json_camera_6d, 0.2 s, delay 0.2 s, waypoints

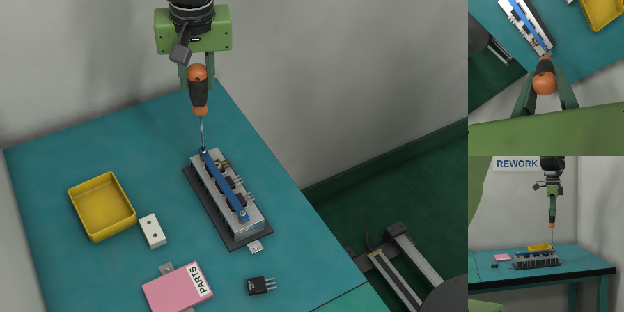R -60 -115 814, 0 65 76, -100 8 -6, 31. Base. Camera 769, -1 -65 -76
{"arm": {"position": [-0.060, -0.115, 0.814], "rotation": [0.099, 0.760, -0.643, -0.995, 0.078, -0.061], "gripper": 0.031}, "base": [0.000, 0.000, 0.000]}

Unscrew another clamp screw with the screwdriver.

{"arm": {"position": [-0.062, -0.111, 0.814], "rotation": [0.877, 0.363, -0.316, -0.481, 0.672, -0.563], "gripper": 0.000}, "base": [0.000, 0.000, 0.000]}
